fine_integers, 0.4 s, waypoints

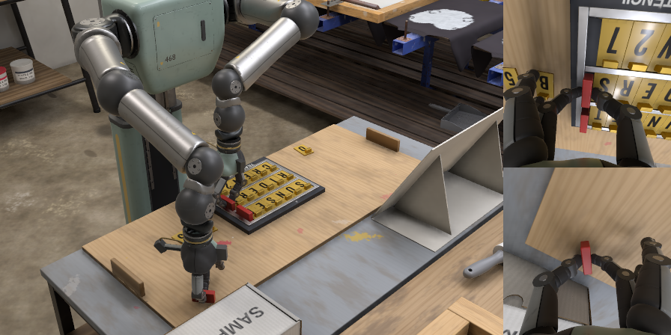R 667 -390 37, -4 4 -100, -63 77 5, 7, tips 0 -14 144, 23 85 142, 0 11 146, -23 86 142. L 446 -133 49, 0 -9 -100, -1 100 -9, 7, tips 0 13 143, 23 -78 145, 0 -12 145, -23 -78 145. Base. Camera 1558 -1018 987, -65 57 -51, 67 74 -3
66721,-39013,3717,10460,-29320,-734,749,0,-1443,14447,2303,8454,14227,0,1076,14642,-2303,8604,14192,44633,-13296,4875,-113,31364,-1410,713,0,1293,14308,2303,-7764,14530,0,-1190,14542,-2303,-7801,14469,0,0,0

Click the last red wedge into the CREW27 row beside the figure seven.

66842,-39062,3642,10460,-29323,-742,0,0,606,13472,2303,8209,14363,0,-1934,12853,-2303,8968,13909,44592,-13372,5115,-102,31394,-1373,0,0,-577,13445,2303,-7756,14537,0,1856,12902,-2303,-7824,14461,-6,-3,-2
